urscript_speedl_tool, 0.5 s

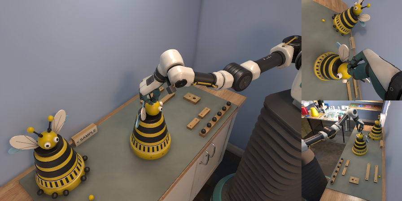R 1 604 737, 16 95 28, -98 18 -4, 1, tips 15 38 124, 24 50 125, 6 58 125, -11 43 56, -22 42 51. Base. Camera 928, -1 63 77, 100 1 0

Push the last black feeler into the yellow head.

speedl(in_tool([-0.005, 0.006, 0.008, 0.06, 0.06, 0.01]), a=5)
rq_move(255)
set_thumb([0.000, 0.000, 0.000])
set_index([0.000, 0.000, 0.000])
set_middle([0.000, 0.000, 0.000])
set_ring([0.000, 0.000, 0.000])
set_little([0.000, 0.000, 0.000])
set_base([0.000, 0.000, 0.000])
